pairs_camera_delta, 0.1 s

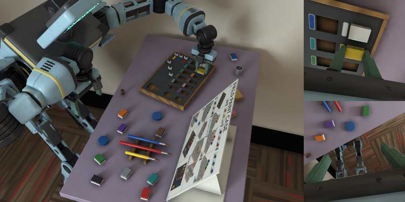R -229 2 1157, 1 70 71, -54 61 -59, 110. L 246 -154 1584, 1 69 72, 84 39 -38, 37. Base. Camera 1060, -1 -70 -71

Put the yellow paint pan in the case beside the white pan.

R: position x=+0 y=+0 z=+0 | L: position x=+0 y=+1 z=+1 grip=+15 | base forward=+0 left=+0 turn_left=+0.0
